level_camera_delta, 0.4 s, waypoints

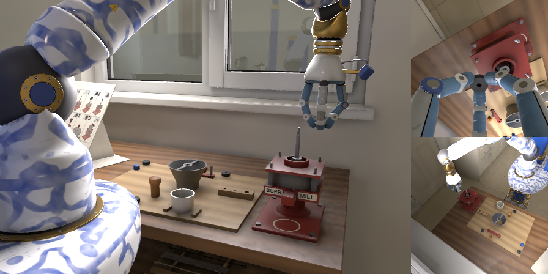R 260 142 752, -1 100 -1, -99 -1 -17, 18, tips 0 -17 146, 14 8 146, -15 9 146. Camera 352, 0 23 97, 100 0 0

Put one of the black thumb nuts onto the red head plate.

R506558500501499499485t500517491i478488485m521488486
